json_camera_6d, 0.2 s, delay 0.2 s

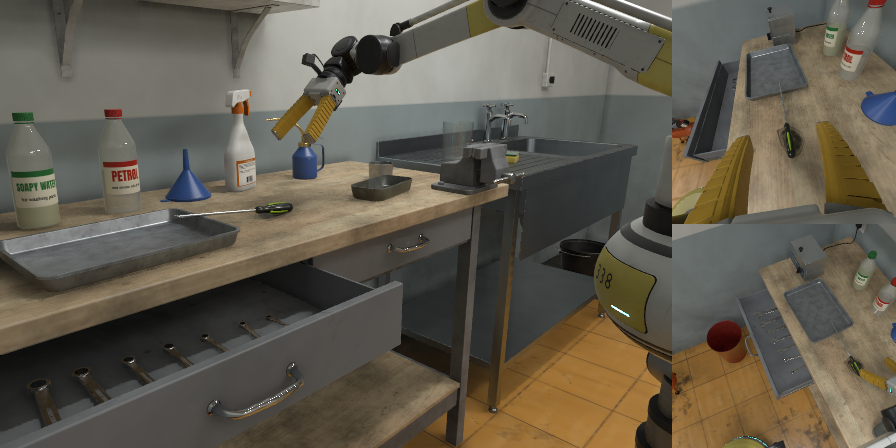R -100 -196 1172, -52 80 -31, -70 -19 69, 91. Camera 1194, 0 -96 -27
{"arm": {"position": [-0.100, -0.196, 1.172], "rotation": [-0.494, -0.572, -0.655, -0.700, -0.185, 0.689], "gripper": 0.091}}

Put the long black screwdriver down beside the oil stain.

{"arm": {"position": [-0.099, -0.199, 1.172], "rotation": [-0.493, -0.574, -0.654, -0.701, -0.184, 0.689], "gripper": 0.090}}
